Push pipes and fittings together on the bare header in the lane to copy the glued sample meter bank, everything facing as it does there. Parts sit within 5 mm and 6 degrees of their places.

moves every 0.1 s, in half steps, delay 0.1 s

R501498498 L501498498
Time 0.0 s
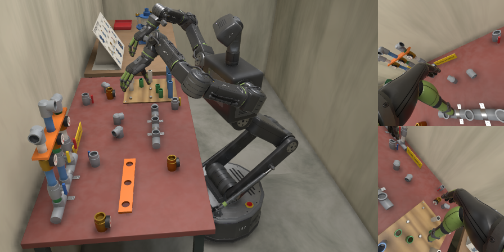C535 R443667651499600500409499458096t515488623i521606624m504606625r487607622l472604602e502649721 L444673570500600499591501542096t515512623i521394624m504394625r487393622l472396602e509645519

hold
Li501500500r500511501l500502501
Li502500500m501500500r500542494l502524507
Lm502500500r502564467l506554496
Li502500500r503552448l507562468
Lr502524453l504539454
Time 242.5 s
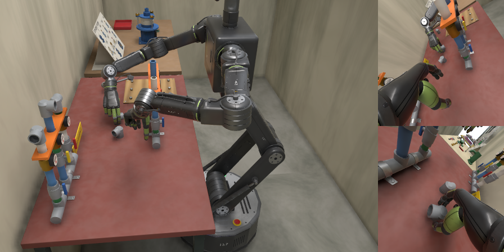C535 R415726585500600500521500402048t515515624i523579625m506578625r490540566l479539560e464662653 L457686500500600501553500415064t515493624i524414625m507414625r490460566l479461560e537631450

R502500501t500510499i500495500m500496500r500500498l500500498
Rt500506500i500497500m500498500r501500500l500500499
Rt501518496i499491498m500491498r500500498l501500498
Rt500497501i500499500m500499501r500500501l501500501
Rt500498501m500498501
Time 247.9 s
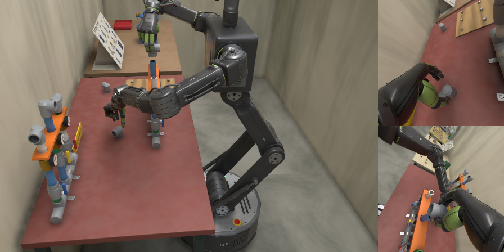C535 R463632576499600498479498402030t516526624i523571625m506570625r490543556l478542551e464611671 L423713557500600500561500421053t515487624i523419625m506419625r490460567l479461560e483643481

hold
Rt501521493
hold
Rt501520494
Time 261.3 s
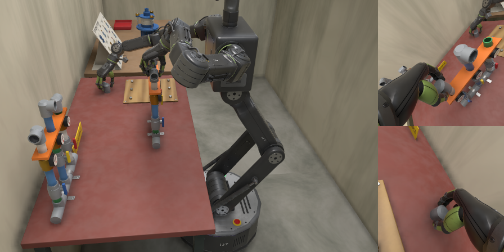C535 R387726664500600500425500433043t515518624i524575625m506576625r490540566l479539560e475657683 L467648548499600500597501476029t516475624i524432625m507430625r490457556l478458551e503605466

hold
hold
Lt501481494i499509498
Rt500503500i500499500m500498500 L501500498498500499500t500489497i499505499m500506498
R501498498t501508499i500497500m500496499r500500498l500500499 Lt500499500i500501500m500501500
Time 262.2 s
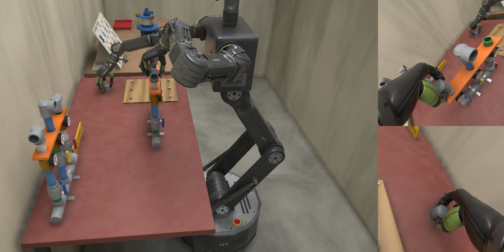C535 R387726664500600500425500433032t516525624i523572625m506572625r490540565l479539559e475657683 L467648548500600499597500476034t515477624i524430625m507428625r490457556l478458551e503605466

R502494497t502527491i499486497m500486495r500500497l500500497 Lt500505500i500496500m500496500r500502502l500501502
Rt503535485i498482495m500482493r500500497l500500497 L501494498i500496500r500501503l501502503
R503488500t503533486i498484495r500500497 L501490498t500508500i500492500m500493500r500502507l501502506
R503474500t503532487i498482495m499481494r500500497l501501498 L503482500r500500504l500501504
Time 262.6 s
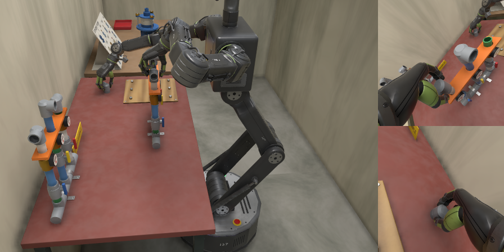C535 R387726664500600500425500433029t516528624i524571625m506572625r490540562l479539556e475657683 L467647548500600499597500476042t515481624i524425625m507424625r490458558l478460553e503605466

R506454495500502500500t502529489i498483496m499482494l501501498 L502464497r500501502
R518428486500506500500t502527490i498485496m499484495r500500497l501501498 L501436493r500500502l500500502
R531412476500510500500t501523492i498488497m500487496r500501497l500500498 L498434473
R545412464500514500500t501519495i499490498m500489497l500500498 L492462438r500500502
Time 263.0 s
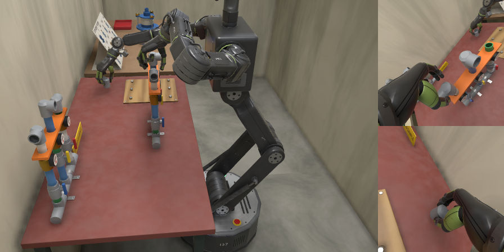C535 R389714663500600500423500436029t516527624i523570625m505571625r490540559l479540554e478652689 L466638547499600500597500476052t515487624i524419625m507419625r490459563l478460557e504602466

R557416453497516500500t500516496i499492498m501491497l500500498 L485492409r500500502l501500501
R562420447497516500500t500514496i499493498m501492497r499501499l500501498 L480510398
R563424445498514499500t500512497i499494499m500493498r499501499e531462532 L480516398l500500501
R564426444498514499500t501513497e524466524 L481518401r500501501
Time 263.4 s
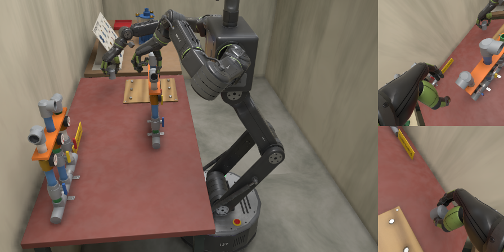C535 R401697653499600500416499445030t515526624i523570625m506571625r490541557l479541551e487644700 L463637528500600500597500476053t515487624i524419625m507419625r490459565l479460559e517610457

R566428445498516499500t501518495i499492498m500490497r500501499e521472519 L481520404
R567432446498516499500t501520494i499491498m500489497r500502499e515474514 L483524408r500501501
R566432445500514500500t501521494i499490498e507478508 L484526416
R569434445501514498500 L489530433
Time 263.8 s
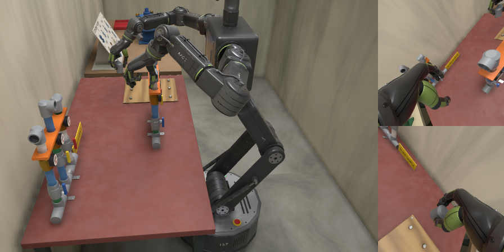C535 R415682641499600499411498455030t515526624i524570625m506571625r490543556l478541551e492637705 L459642507500600500597500476053t515487624i524419625m507419625r490460566l478460559e532619451

R567432443498516499500 L493528457
R568436442498516499500t501519495i499491498 L498524480
R569438445500514500500 L501516496498500499500
R570438443501514498500t501517495i499492498m500490497 L502506501
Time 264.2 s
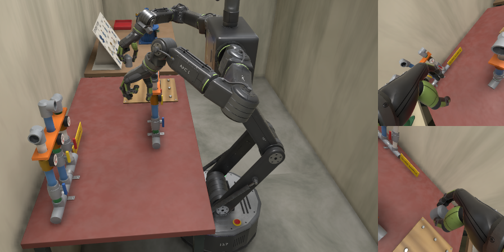C535 R429668629498600499406498466030t515526624i524570625m506571625r490543556l478541551e490633704 L457648499500600500597500476053t515487624i524419625m507419625r490460566l478460559e539624450

R570438443500514497500t501516496
R571440441498514499500i499493498m500491497
R572442440500516500500
R572444440501516498500t501516496e438444434
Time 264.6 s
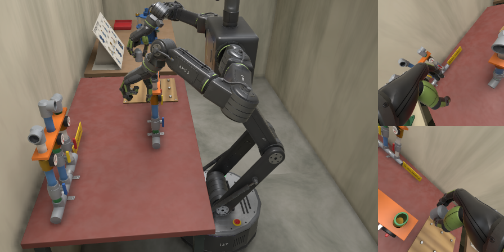C535 R444655616497600499403497477030t515526624i524569625m506571625r490543556l478541551e482628698 L457648499501600499597499476053t515487624i524419625m507419625r490460566l478460559e538624450

R567448443501514498500e446432430
R561458451501510498500t502517495e464424436
R550472463501508498500t502518495i499492498m500490497e480430451
R533486477501506498500e490450467
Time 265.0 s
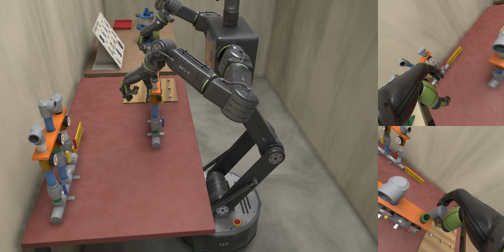C535 R458645604497600499401497486030t516526624i524570625m506571625r490543556l478541551e471614684 L457649499501600499597499476053t515487624i524419625m507419625r490460566l478460559e538624450

R517496491e496474482
R507498498e499490494
R502500501498500499500
R502498501
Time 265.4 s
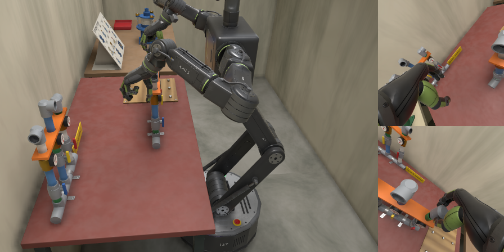C535 R461644602497600500401497488030t516526624i524570625m506571625r490543556l478541551e470607679 L457649499501600499597499476053t515487624i524419625m507419625r490460566l478460559e538624450

hold
hold
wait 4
R503500505 L501498506
R502500507
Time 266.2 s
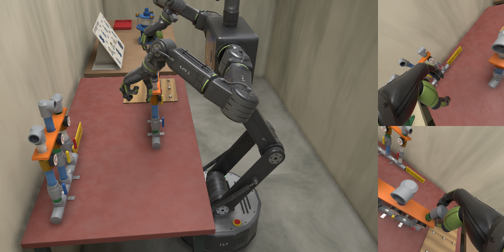C535 R461644602498600499401498488030t516526624i524570625m506571625r490543556l478541551e470607679 L457648499501600499597499476053t515487624i524419625m507419625r490460566l478460559e539624450

hold
hold
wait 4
R502502501
R502506501
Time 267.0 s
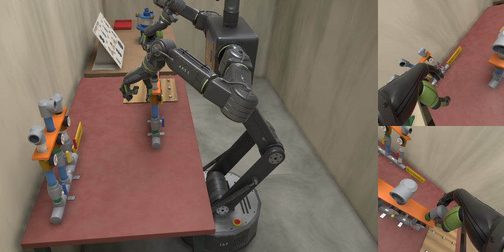C535 R461645602498600499401498488030t516526624i524570625m506571625r490543556l478541551e470607680 L457648499501600499597499476053t515487624i524419625m507419625r490460566l478460559e538624450

R502508501501500498500
R502508501
R502508501
R502508501501500498500
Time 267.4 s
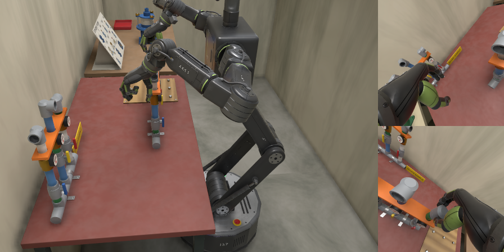C535 R461646602498600500401498488030t516526624i524570625m506571625r490543556l478541551e470608679 L457648499501600499597499476053t515487624i524419625m507419625r490460566l478460559e538624450

R502508501
R502508501
R502510501
R502510501
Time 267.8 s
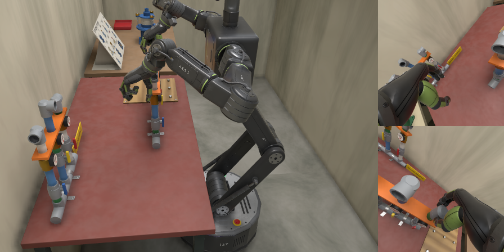C535 R461649602499600501401499488030t516526624i524570625m506571625r490543556l478541551e469609679 L457648499501600499597499476053t515487624i524419625m507419625r490460566l478460559e538624450

R502508501
R502508501
R503508502
R503508502
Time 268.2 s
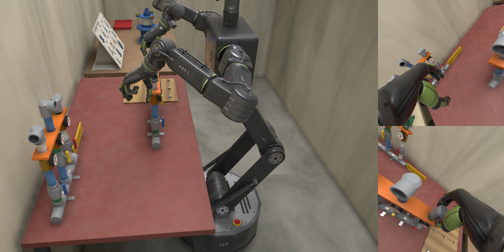C535 R460651602499600501401499488030t516526624i524570625m506571625r490543556l478541551e468611679 L457648499501600499597499476053t515487624i524419625m507419625r490460566l478460559e538624450

R502508504
R502508504
R502508501
R502506501
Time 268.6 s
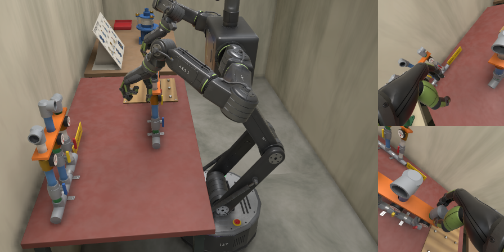C535 R460653602499600501401499488030t516526624i524570625m506571625r490543556l478541551e468612679 L457648499501600499597499476053t515487624i524419625m507419625r490460566l478460559e538624450

R503506502
R503508502500500500500
R503508502
R502498504t502519495
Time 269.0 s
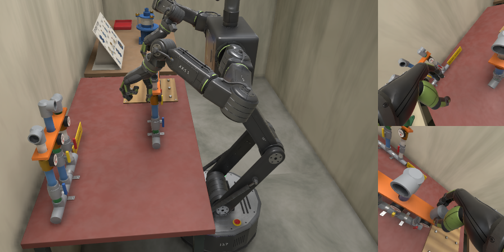C535 R460655602499600501401499488029t516526624i524569625m506571625r490543556l478541551e468613679 L457648499501600499597499476053t515487624i524419625m507419625r490460566l478460559e538624450

hold
hold
hold
hold
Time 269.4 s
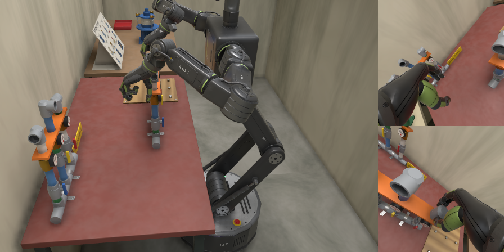C535 R460654602499600501401499488030t516526624i524570625m506571625r490543556l478541551e468613679 L457649499501600499597499476053t515487624i524419625m507419625r490460566l478460559e538624450

hold
R502500501t501511497i499495499m500494498
Rt500501500i500499500m500499500
Rt500498500i500502500m500502500
Rt500499500i500501500m500501500
R503498502t500498500i500503500m500503500
R503496502t500499500i500501500m500501500
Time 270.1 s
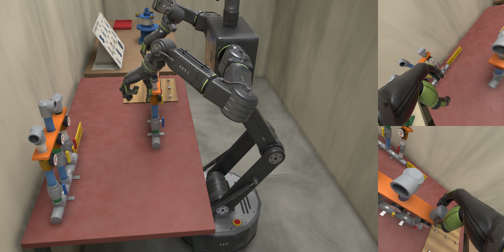C535 R460654602499600501401500488034t516523624i524571625m506573625r490543556l478541551e468613679 L457648499501600499597499476053t515487624i524419625m507419625r490460566l478460559e538624450

Rt500494500i500505500m500505500r500499502l500499502
R502494501t499493500i500505500m500505500r500498506l500498505
R502486501t499491500i500508500m500506500r500499504
R502472504m500504500r500498506
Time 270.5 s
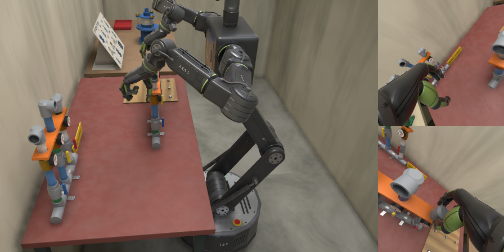C535 R460654602499600501401499488045t516518624i524576625m506578625r490542560l478540554e468612679 L457648499501600499597499476053t515487624i524419625m507419625r490460566l478460559e538624450

R502446504r500499505l501499503e515460504
R498428509e527442511
R489442537l501499502e540472544
R477470571r500500501l500500502e552514573
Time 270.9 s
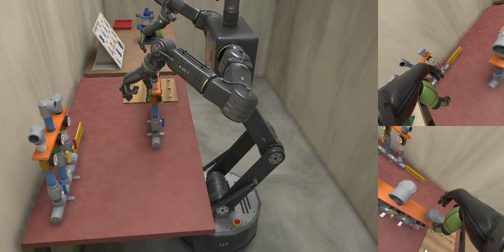C535 R460642603499600501401499488053t515513624i524581625m506581625r490540565l479539558e471605680 L457648499501600499597499476053t515487624i524419625m507419625r490460566l478460559e538624450

R470492593
R468504599r500500501
R468510597
R469512592500500500500
